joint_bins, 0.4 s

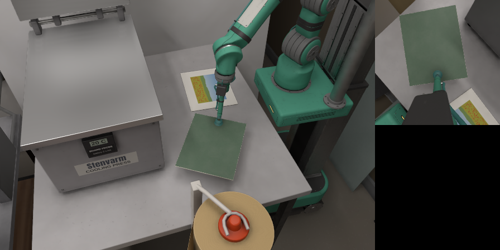R joints -22 -8 29 112 1 44 -60, 447 205 63, 10 19 -98, 88 -47 0, 0. Torso joints 576. Camera 701 963 990, -11 -64 -76, -98 20 -2

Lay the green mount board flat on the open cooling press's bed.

129 128 128 129 130 127 126 0 136
